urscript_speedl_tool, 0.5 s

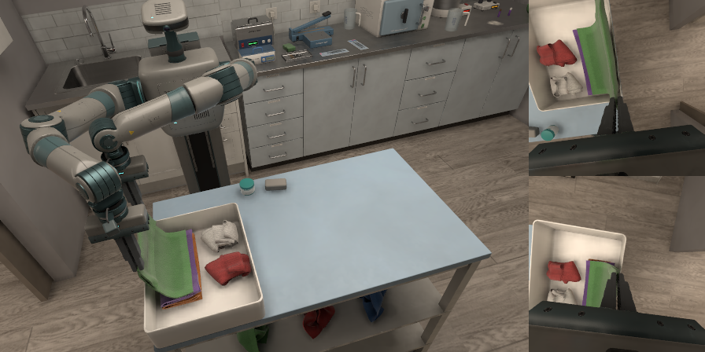R -376 709 494, 3 99 -12, -97 0 -26, 4. L -431 709 700, 0 100 -1, -97 0 -25, 5. Base. Camera 1761, -5 66 75, 100 7 0

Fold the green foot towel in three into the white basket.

speedl(in_tool([-0.008, 0.002, 0.068, 0.01, -0.01, 0.02]), a=5) # right
rq_move(255) # right
speedl(in_tool([0.001, 0.001, 0.069, 0.00, -0.01, 0.00]), a=5) # left
rq_move(242) # left
set_base([0.000, 0.000, 0.000])
